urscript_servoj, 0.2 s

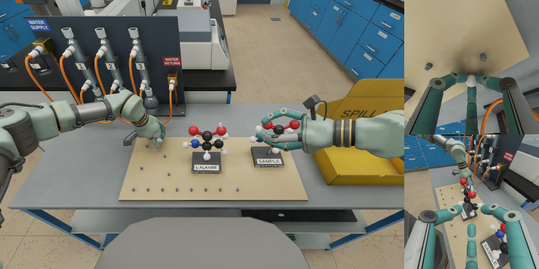R joints 53 74 -58 131 -97 36 -87, 443 -169 1021, 43 78 -45, 70 -61 -38, 41, tips 0 -28 146, 25 14 147, -24 14 146. L joints 78 34 -100 78 -115 63 105, 610 181 791, 21 -20 -96, 25 96 -15, 18, tips 0 17 145, 15 -9 146, -14 -8 146. Torso joints 360. Base. Head 0 48. Camera 105 -1 1392, 66 0 -75, 0 -100 0
servoj([0.9234, 1.2889, -1.0165, 2.2898, -1.7011, 0.6228, -1.5211]) # right
rq_move(182) # right
set_thumb([0.000, -0.028, 0.146]) # right
set_index([0.025, 0.014, 0.147]) # right
set_middle([-0.024, 0.014, 0.146]) # right
servoj([1.3605, 0.5913, -1.7518, 1.3544, -2.0002, 1.1059, 1.8399]) # left
rq_move(223) # left
set_thumb([0.000, 0.017, 0.145]) # left
set_index([0.015, -0.009, 0.146]) # left
set_middle([-0.014, -0.008, 0.146]) # left
set_torso([0.360])
set_base([0.000, 0.000, 0.0000])
set_head([0.0015, 0.8392])

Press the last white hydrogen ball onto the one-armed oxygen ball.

servoj([0.9231, 1.2895, -1.0164, 2.2906, -1.7010, 0.6222, -1.5208]) # right
set_thumb([0.000, -0.028, 0.147]) # right
servoj([1.4040, 0.6101, -1.7516, 1.4095, -2.0054, 1.1452, 1.8596]) # left
rq_move(250) # left
set_thumb([0.000, 0.010, 0.142]) # left
set_index([0.004, -0.003, 0.140]) # left
set_middle([-0.002, -0.002, 0.140]) # left
set_base([0.000, 0.000, -0.0003])
